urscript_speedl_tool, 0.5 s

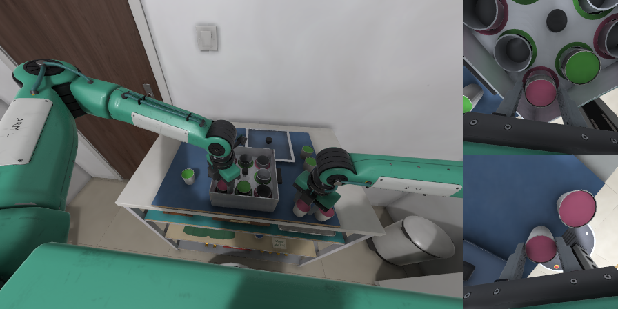R 243 500 227, 0 100 0, 62 0 -79, 47. L -26 464 288, 1 100 0, 63 0 -78, 56. Base. Camera 567, 0 74 67, 100 0 0

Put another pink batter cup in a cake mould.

speedl(in_tool([-0.016, -0.024, -0.165, 0.00, 0.00, 0.00]), a=5) # right
rq_move(154) # right
speedl(in_tool([-0.044, -0.090, -0.104, 0.00, 0.00, 0.00]), a=5) # left
rq_move(126) # left
set_base([0.000, 0.000, 0.000])
